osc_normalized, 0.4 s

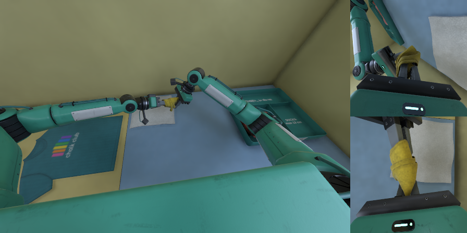R 595 -73 89, 0 49 -87, 97 22 12, 10. L 585 -36 123, 27 -89 -37, 56 46 -69, 7. Base. Head -8 52. Camera 130 -10 586, 61 -8 -79, -14 -99 0

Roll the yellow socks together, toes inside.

[0.005, -0.005, 0.001, 0.000, 0.000, 0.000, 0.91, 0.006, -0.021, -0.007, -0.032, 0.153, 0.065, 0.92, 0.000, 0.000, 0.000, 0.000, 0.000]
